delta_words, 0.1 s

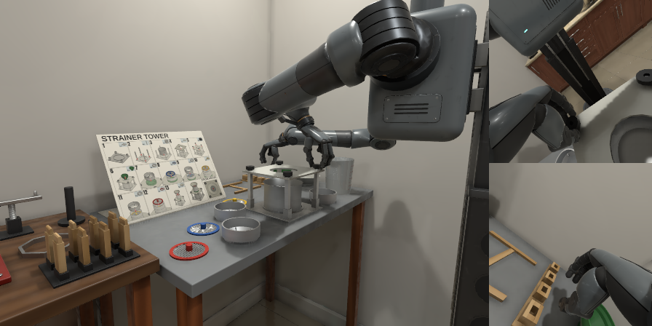R 115 206 1359, -16 97 18, -69 -24 68, 38, tips 16 20 123, 26 74 125, 6 74 125, -13 40 66. L 248 150 955, 0 100 -1, -73 0 69, 22, tips 16 -29 123, 25 -68 125, 6 -66 125, -13 -42 57. Base. Camera 312, 0 15 99, 100 0 0

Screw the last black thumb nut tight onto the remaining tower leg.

R left 1 near 1 tipaway 0 close 1t500500500i500500500m500500500r500500500 L down 1 near 1 tipaway 0 close 15t502485496i499511497m500508497r500500500 B500500500
